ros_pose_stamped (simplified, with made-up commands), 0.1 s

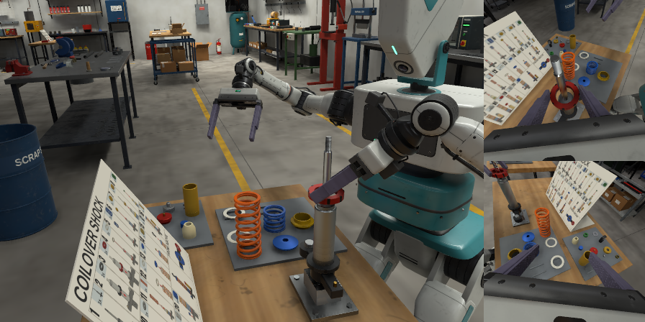R 341 -449 985, 58 42 -70, 58 -81 0, 128. L 426 28 1002, 20 -68 -71, -96 -28 0, 73. Base. Camera 984 512 1357, -54 -76 -37, -81 59 -4
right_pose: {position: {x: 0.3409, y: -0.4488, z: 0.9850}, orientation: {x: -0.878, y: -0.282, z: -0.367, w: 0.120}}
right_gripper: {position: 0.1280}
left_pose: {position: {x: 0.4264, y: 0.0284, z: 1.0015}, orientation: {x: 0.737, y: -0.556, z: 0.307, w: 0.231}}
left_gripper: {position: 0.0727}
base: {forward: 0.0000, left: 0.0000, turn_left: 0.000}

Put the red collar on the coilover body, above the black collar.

right_pose: {position: {x: 0.3408, y: -0.4488, z: 0.9851}, orientation: {x: -0.878, y: -0.282, z: -0.367, w: 0.120}}
left_pose: {position: {x: 0.4267, y: 0.0291, z: 0.9979}, orientation: {x: 0.737, y: -0.556, z: 0.307, w: 0.231}}
left_gripper: {position: 0.0628}
base: {forward: -0.0002, left: -0.0001, turn_left: 0.000}
